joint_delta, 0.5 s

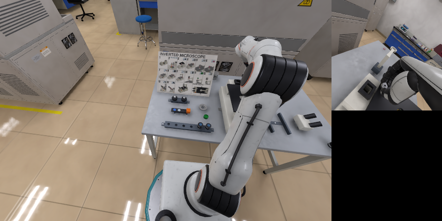R joints 18 31 79 -63 70 67, 686 -330 890, 1 -5 -100, 9 -99 5, 12, tips 20 45 176, 35 79 179, 9 79 177, -15 61 80, -31 59 72. Torso joints 377. Base. Camera 15 162 1435, 59 5 -80, 9 -100 0

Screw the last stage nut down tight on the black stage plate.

R491533449478586519488t506533487i495481492m499486493r500500500l501500501 B500500500
